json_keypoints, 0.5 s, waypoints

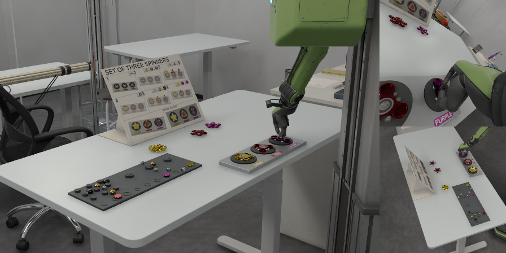R -10 -680 38, -9 -2 -100, 16 -99 0, 8, tips 18 30 107, 18 62 109, 6 44 68, -10 41 60. Camera 283 1114 668, 2 -95 -32, -100 -2 0
{"arm": {"points": [0.4, -677.7, 157.9, -12.3, -666.3, 38.3, -7.9, -693.5, 38.4], "thumb": [17.5, 30.5, 106.5], "index": [17.7, 62.4, 108.6], "middle": [6.2, 43.7, 67.6], "ring": [-9.8, 41.2, 59.7]}}

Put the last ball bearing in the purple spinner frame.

{"arm": {"points": [0.6, -676.3, 153.1, -11.9, -666.6, 33.5, -8.2, -689.9, 33.6], "thumb": [17.0, 32.3, 104.8], "index": [18.8, 57.6, 106.5], "middle": [6.3, 43.8, 68.2], "ring": [-9.9, 41.2, 59.8]}}
